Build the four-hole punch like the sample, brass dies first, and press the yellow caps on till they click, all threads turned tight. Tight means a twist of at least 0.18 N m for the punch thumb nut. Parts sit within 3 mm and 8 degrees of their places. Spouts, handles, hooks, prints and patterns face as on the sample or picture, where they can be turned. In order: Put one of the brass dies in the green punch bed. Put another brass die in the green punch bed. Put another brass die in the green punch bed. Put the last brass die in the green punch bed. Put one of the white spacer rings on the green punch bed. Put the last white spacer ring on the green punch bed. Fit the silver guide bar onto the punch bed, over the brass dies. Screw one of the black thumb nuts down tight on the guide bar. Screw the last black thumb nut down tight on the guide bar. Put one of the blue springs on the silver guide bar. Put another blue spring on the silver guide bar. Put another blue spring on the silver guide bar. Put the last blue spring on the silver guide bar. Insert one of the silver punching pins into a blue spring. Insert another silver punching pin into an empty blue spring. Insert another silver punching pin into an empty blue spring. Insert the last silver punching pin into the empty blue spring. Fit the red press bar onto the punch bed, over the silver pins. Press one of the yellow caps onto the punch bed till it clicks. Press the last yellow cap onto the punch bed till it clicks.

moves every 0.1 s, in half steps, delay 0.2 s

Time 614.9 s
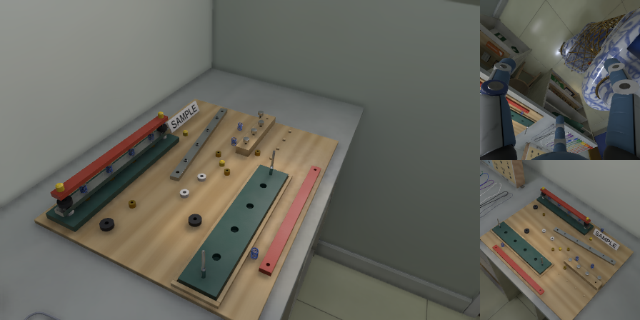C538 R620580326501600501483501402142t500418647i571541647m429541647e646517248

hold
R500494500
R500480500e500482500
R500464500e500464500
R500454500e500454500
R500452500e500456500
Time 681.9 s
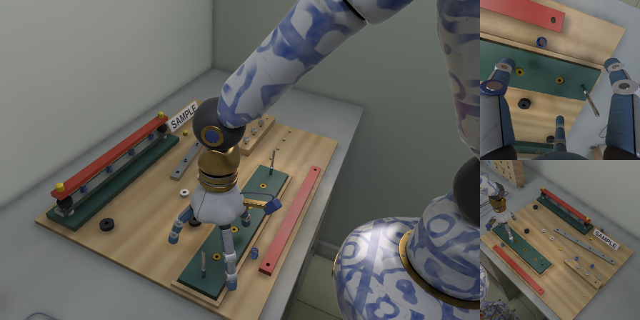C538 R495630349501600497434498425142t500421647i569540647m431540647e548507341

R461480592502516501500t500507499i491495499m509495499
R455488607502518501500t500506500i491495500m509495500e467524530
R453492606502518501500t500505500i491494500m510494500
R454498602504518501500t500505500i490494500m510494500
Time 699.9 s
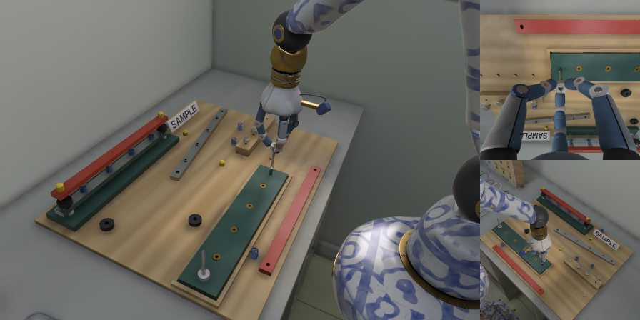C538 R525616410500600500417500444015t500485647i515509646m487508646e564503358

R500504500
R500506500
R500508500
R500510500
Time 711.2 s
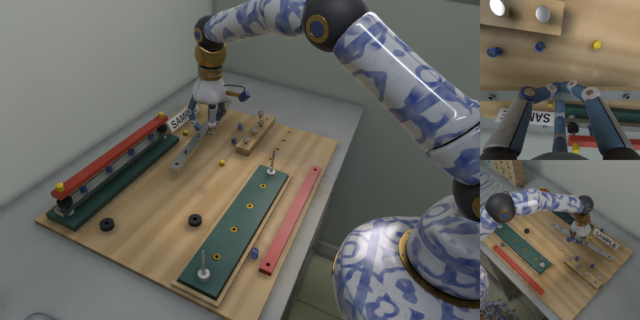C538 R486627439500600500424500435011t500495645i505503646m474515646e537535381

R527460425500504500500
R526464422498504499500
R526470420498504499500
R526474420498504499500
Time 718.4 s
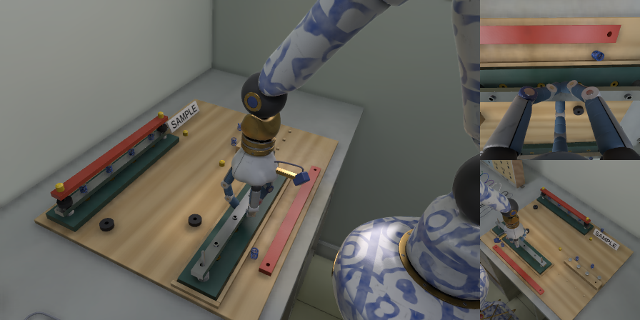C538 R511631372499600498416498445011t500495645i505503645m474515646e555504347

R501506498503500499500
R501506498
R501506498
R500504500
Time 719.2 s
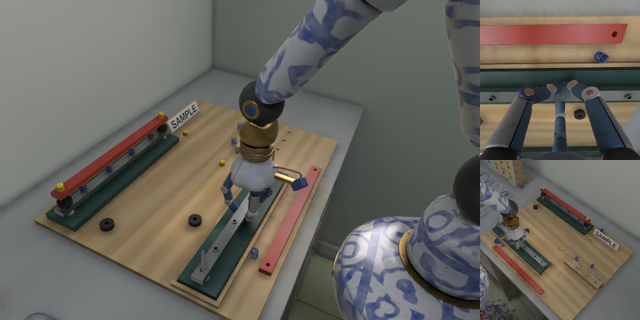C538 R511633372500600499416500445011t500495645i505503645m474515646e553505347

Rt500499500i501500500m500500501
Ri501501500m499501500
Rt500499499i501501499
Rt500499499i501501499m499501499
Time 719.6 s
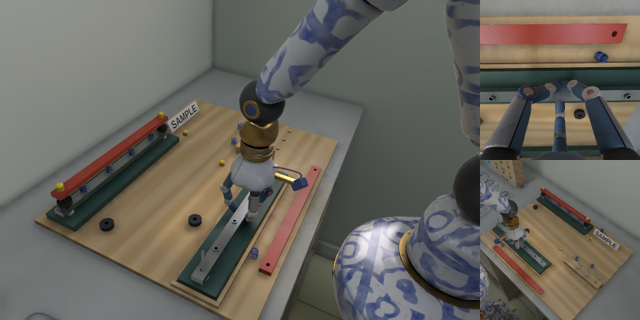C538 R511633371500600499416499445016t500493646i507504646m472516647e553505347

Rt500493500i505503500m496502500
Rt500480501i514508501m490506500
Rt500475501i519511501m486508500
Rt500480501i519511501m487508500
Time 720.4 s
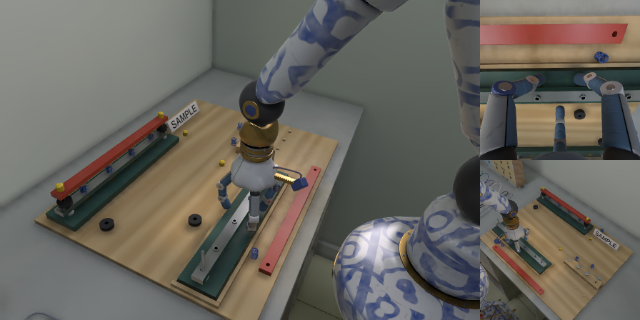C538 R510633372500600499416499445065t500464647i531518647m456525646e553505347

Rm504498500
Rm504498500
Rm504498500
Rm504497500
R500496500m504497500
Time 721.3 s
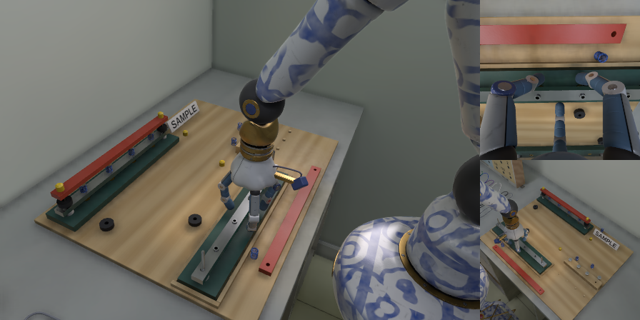C538 R510631372500600499416499445059t500464647i532518647m465520647e555504346

R502484501
hold
R500500500
hold
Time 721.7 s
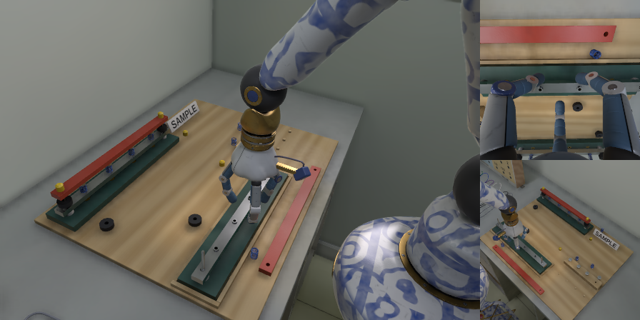C538 R511627372500600499416499445057t500464647i532518647m468518647e558503345

hold
hold
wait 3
R487490501t500506500i495497500m505497500
R470480501t500510500m510495500
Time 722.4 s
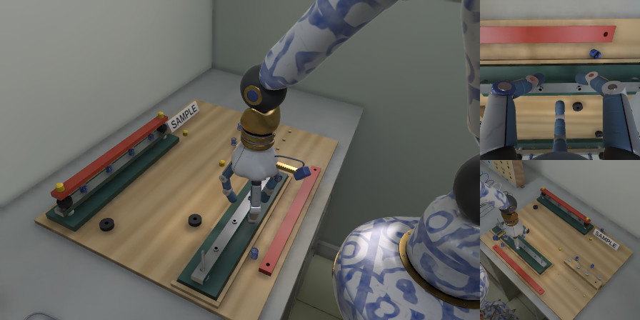C538 R510627372500600499416499445057t500464647i532518647m468518647e558503345

R440482501500498500500t500505500i495497500m506497500
R417490498t500505500i495497500m504497500
R409502497t500501500i499499500m501499500
R416510500502498501500t500508498i491495497m509495497
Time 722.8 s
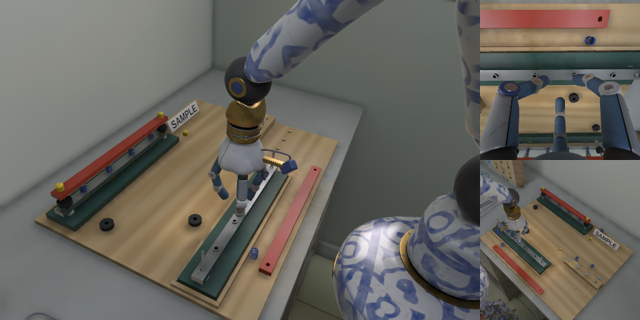C538 R499624372500600499417500445042t500472647i526515647m475514647e553505345

R434516500t500501500i497499500m502499500
R449520500t500505498i492496497m507496497
R468520499t500498501i502501501m498501501
R483516500i502501501
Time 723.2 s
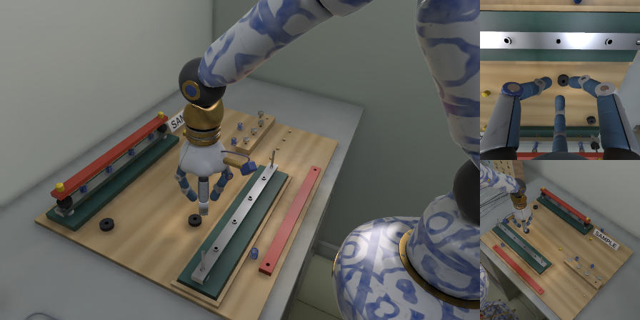C538 R485627371501600500417500444030t500476646i520512646m480511645e542512346

R494508500500500500500t500497501m496502502
hold
hold
R502500501
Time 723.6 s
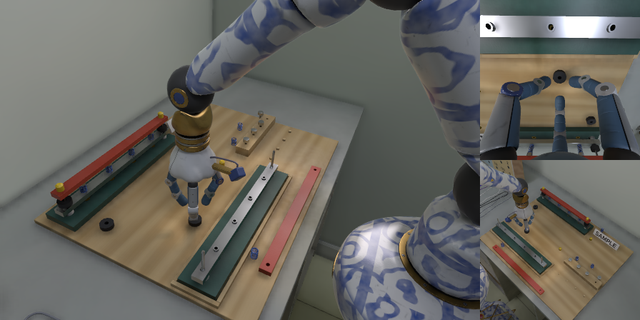C538 R482629371501600500417501444035t500474646i522513647m478513647e540514346

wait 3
R500512500
R502526501
R502536501
R502540501
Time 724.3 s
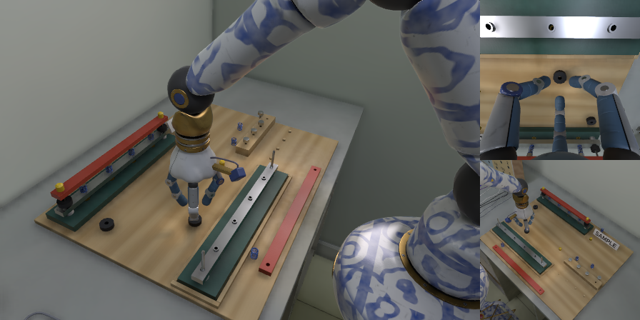C538 R483631371501600500417501444035t500474646i522513647m478513647e539515347

R500536500
R500524500
R500512500
hold
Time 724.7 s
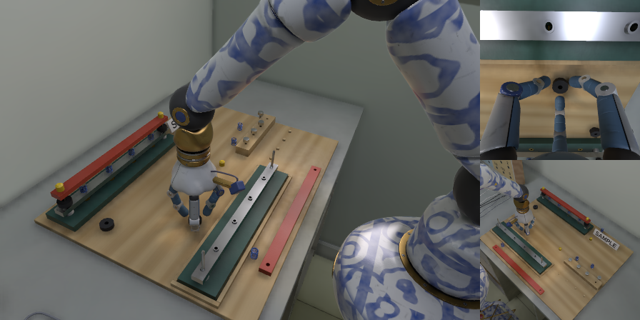C538 R483639371501600500417501444035t500474646i522513647m478513647e535518348

hold
hold
Rt500505500i496497500m505498500
hold
Rt500505500i496497500m505497500
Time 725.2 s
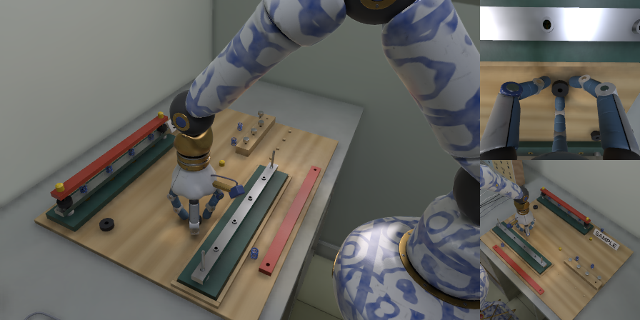C538 R483640371500600500417500444033t500475646i521512647m479512647e535518348

Rt500505500i495498500m505497500
Rt500505500i495498500m505497500
Rt500502499i496498498m504498498
Rt500505497i492495495m508495495
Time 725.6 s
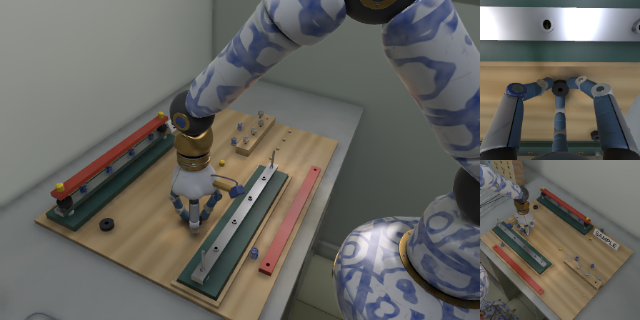C538 R483640371500600500417500444024t500480647i517510648m483510648e535518348

Rt500508495i489493493m512493493
Rt500508496m511494494
Ri490494495
hold
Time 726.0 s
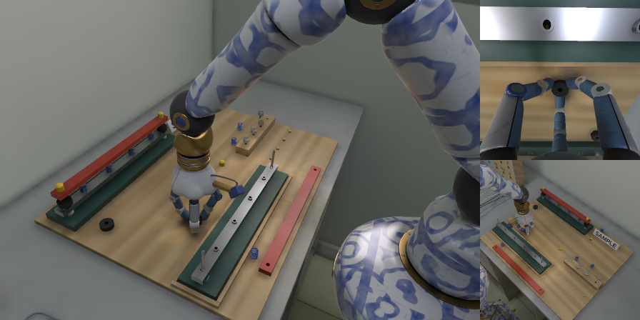C538 R483640371500600500417500444022t500481646i517509646m484509646e535518348

Rm510495495
hold
R500488500
R501466498
R504438484e531468475
R507418464
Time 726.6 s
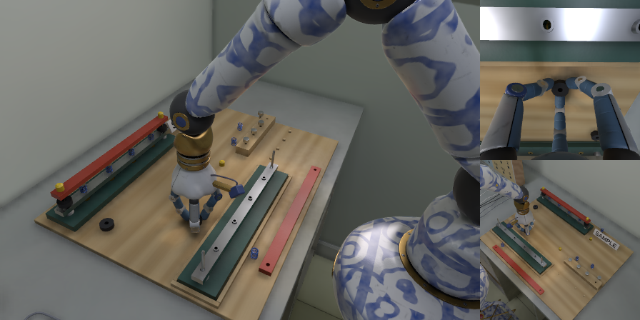C538 R483638371500600500417500444022t500481646i517509646m484509646e537517348

R511414438
R515424420
R518440408
R519456405
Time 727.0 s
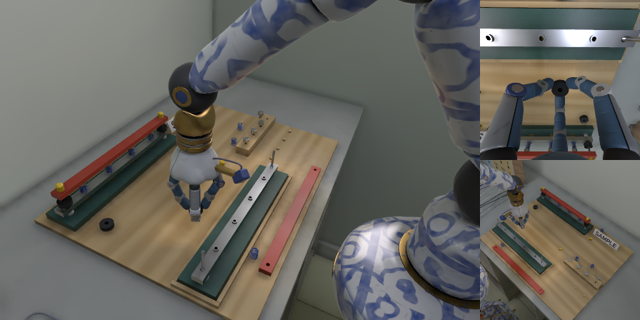C538 R484622362500600500417500444022t500481646i517509646m484509646e547508340

R517474410
R515490422
R511502442
R507510464
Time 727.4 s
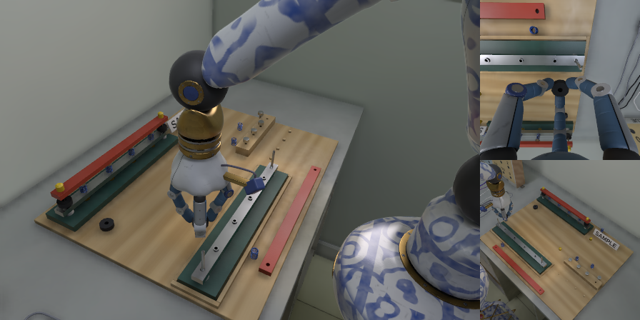C538 R488614344500600501417500444022t500481646i517509646m484509646e555503333

R502512484
hold
hold
hold
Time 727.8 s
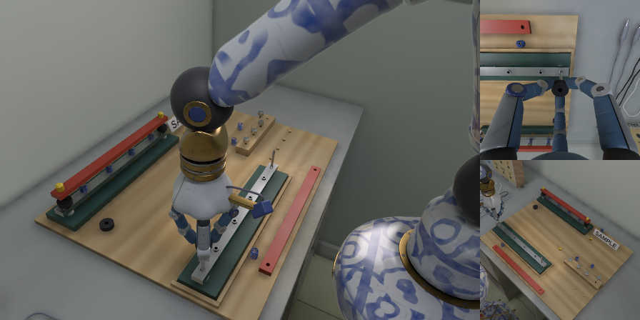C538 R489616337500600500417500444022t500481646i517509646m484509646e554504332

hold
R500500500
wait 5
R502510501500482500500m511496495
R502522501500458500500
R499524502500424500500
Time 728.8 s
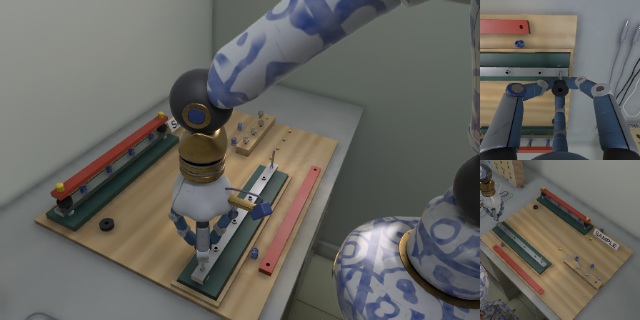C538 R489616337500600500418500443022t500481646i517509646m484509646e554504332

R500522500499400502500
R500520500499386502500
R500520500500382500500
R500520500500384500500
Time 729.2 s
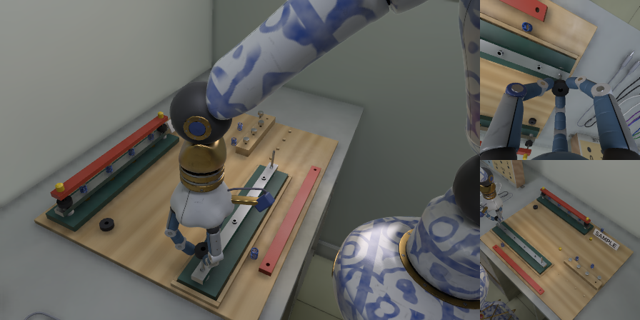C538 R489621337500600500462500407022t500481646i517509646m484510646e551505336

R500520500500384500500
R502520501499382502500e488508519
R500520500499384502500e490508520
R501518498502392501500
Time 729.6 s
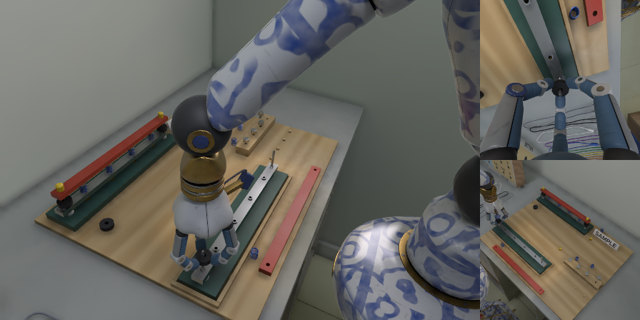C538 R489625337500600500544500410022t500481646i517509646m484510646e549507341

R500514500502408501500
R500508500500444500500
hold
R502500501500496500500
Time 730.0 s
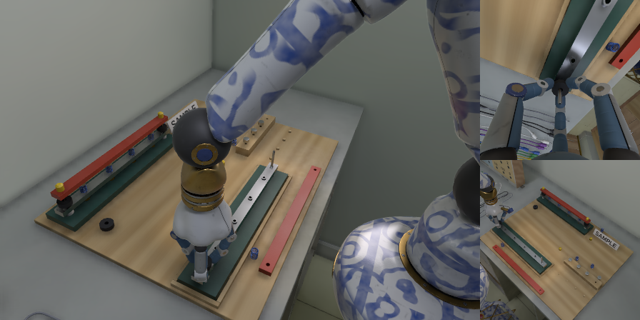C538 R489629336500600500592500461022t500481646i517509646m484510646e547508345

R502500501
hold
R501500503500506500500t500509496i487494494m511494494
R501500503500528500500m512493494
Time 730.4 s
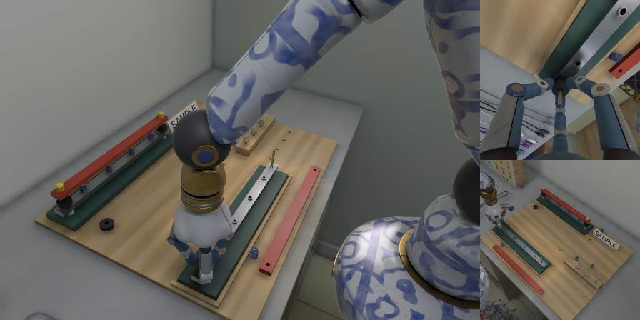C538 R489629336500600500594500465022t500481646i517509646m484510646e547508345

R501500503500556500500t500510496
R500500500500586500500i487493494m514494494
R500500500500606500500
R502500501500614500500i488492493m514494493
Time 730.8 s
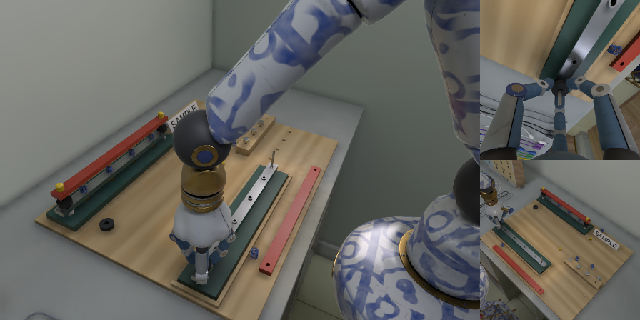C538 R489629336500600500581500442022t500481646i516510646m483509646e547508343

R502498501500616500500
R502498501500616500500e499498468
R502498501500616500500
R502498501500616500500
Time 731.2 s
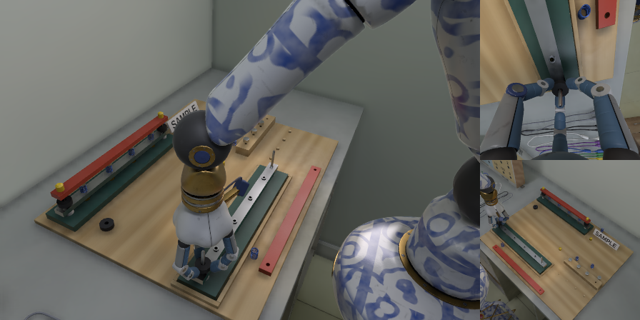C538 R489629337500600500513500401022t500481646i517509646m484510646e547508337

R502498501500616500500
R502498501500616500500
R502498501500616500500e500504466
R502498501500616500500
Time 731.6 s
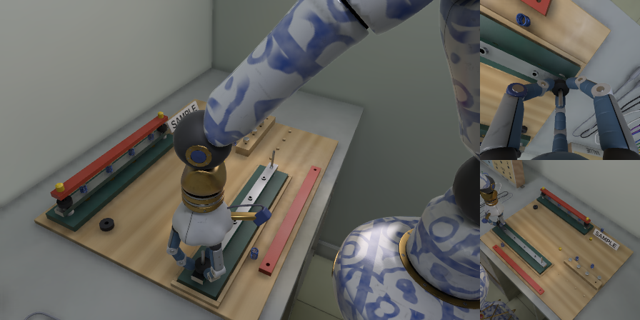C538 R489629337500600500435500424022t500482646i517509646m484510646e547508331

R501498498500618500500
R500498500500616500500
R500498500500616500500
R501498498500616500500i485493493
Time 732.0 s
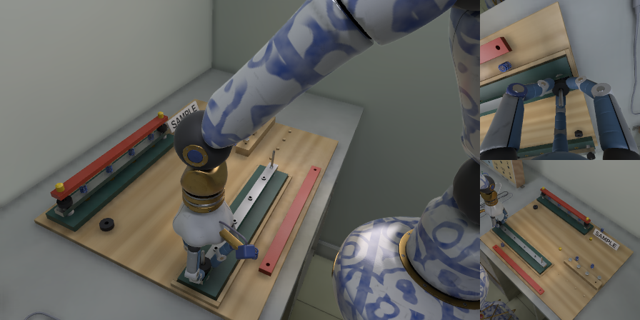C538 R490629337500600501400500497022t500482646i517509646m484510646e547509325

R500498500500616500500e499508463
R500498500500616500500
R500498500500616500500
R500498500500616500500
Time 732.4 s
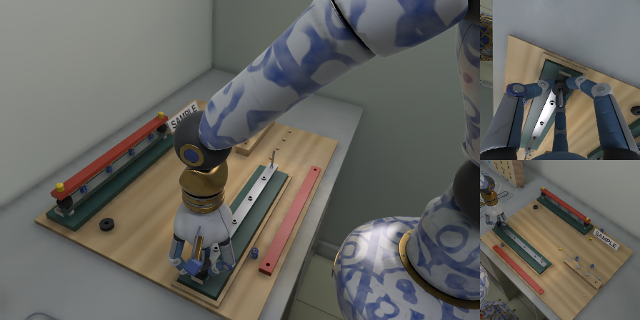C538 R490629337500600501431500572022t500481646i517509646m484510646e546510318

R500498500500616500500e499514459
R500498500500618500500
R500498500500616500500
R500498500500616500500
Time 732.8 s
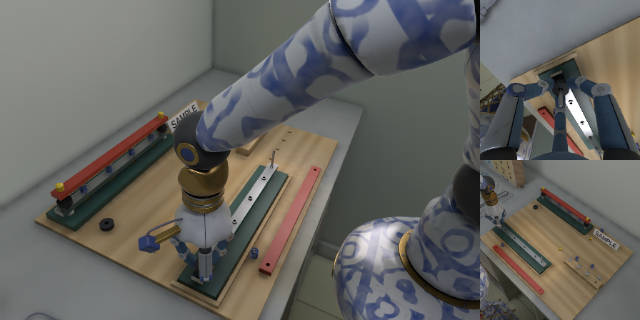C538 R490629337500600501507499600022t500481646i517509646m484510646e546513310

R500498500500616500500
R500498500500616500500e494526453
R500498500501616498500
R500498500501616498500
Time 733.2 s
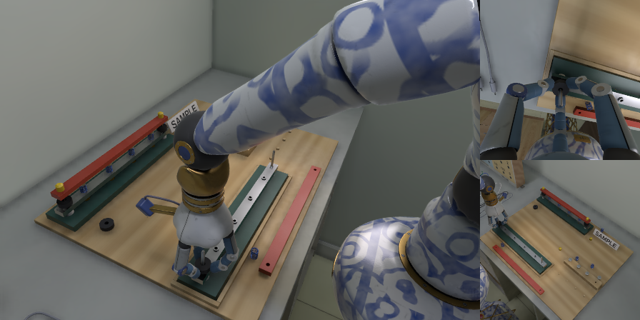C538 R490629337500600501579500561022t500481646i517509646m484510646e545517302

R500498500500608500500
R502498501500570500500
R502498501500528500500
hold
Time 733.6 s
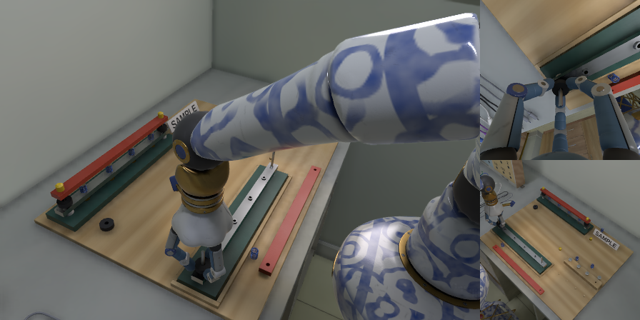C538 R489629337500600501599501488022t500481646i517509646m484510646e544523294

hold
R502498501500494500500t500507497i489495495m509495496
R502498501500488500500t500502499i496498499m503498499
R502498501500466500500t500499500i501500500m500501500
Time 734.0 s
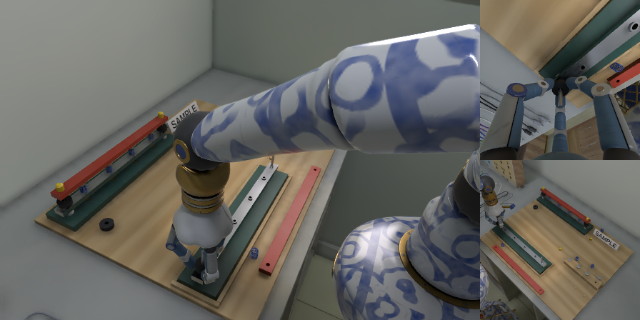C538 R489629337500600501599501483022t500481646i517509646m484510646e544523294

R502498501500442500500t500499500i501500500m500501500
R502500501500414500500t500499500i502501500m499502500
R502500501500392500500t500498500i502501500m499502500
R500498500500380500500t500497499i503502499m497502499e504478536
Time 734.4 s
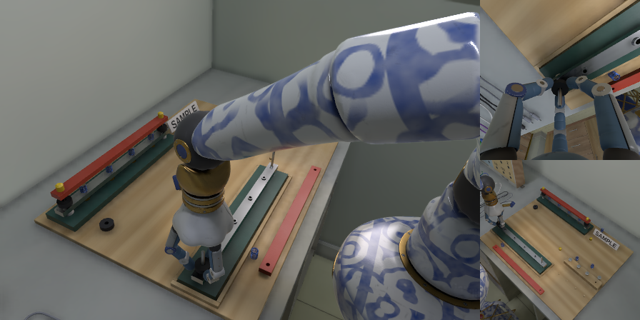C538 R490629337500600501599500513026t500479646i518510647m482510647e545519299

R500498500500378500500i502501500
R500500500500378500500t500498500
R499500502500380500500
R499498502500380500500i501501500m499501501
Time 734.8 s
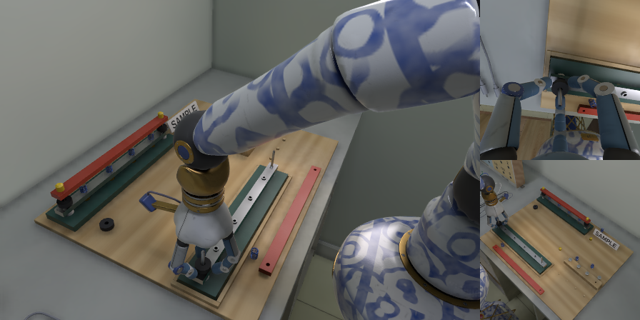C538 R490629337500600501555499583032t500476646i521512646m480512646e545515307

R500498500499378502500
R500498500499378502500
R500500500500380500500
R500500500500380500500
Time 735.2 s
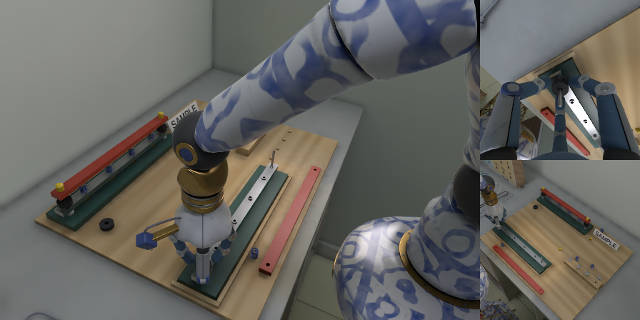C538 R490629337500600501472499596034t500475646i522512646m478513647e546511316

R500498500500380500500
R502498501500380500500
R500500500500378500500e500496528
R500500500500378500500
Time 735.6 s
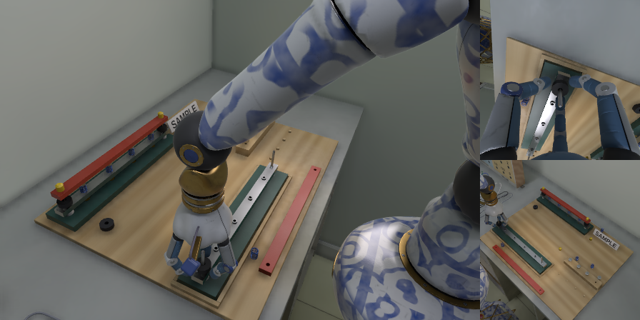C538 R490629337500600501409499541034t500475646i522513646m478513647e547509323

R502500501500378500500
R501500503500378500500
R499500502500378500500
R498498499500380500500
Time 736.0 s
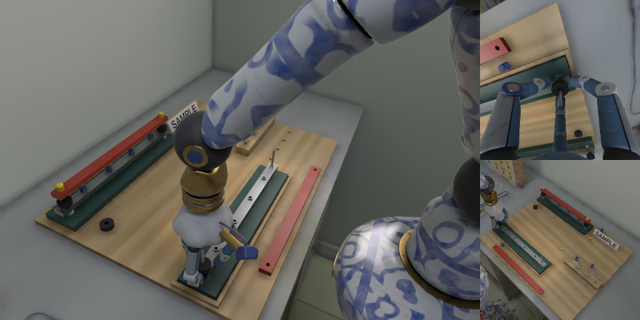C538 R490629337500600501410500456034t500475646i522513646m478513647e547508329

R500498500500380500500
R502500501500380500500
R500500500500378500500
R500500500500378500500e500502523
